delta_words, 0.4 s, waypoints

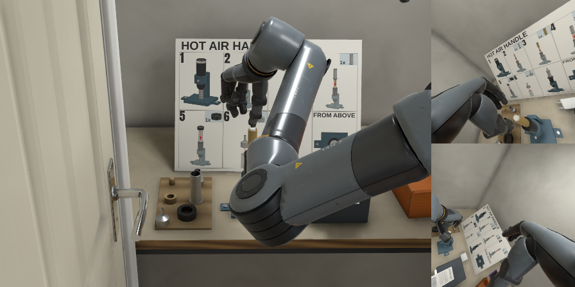R 293 433 1254, 0 100 0, -55 0 84, 96, tips 17 -13 122, 29 106 123, 6 107 125, -18 107 121. L 55 683 1233, -3 100 0, 50 1 -86, 31, tips 17 -23 124, 26 -70 124, 6 -70 125, -13 -40 67. Camera 909, 0 52 85, 100 1 0

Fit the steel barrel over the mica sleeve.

R left 1 L left 81 down 20 away 12 cw 7 tipright 1 close 1t500500500i500500500m500500500r500500500
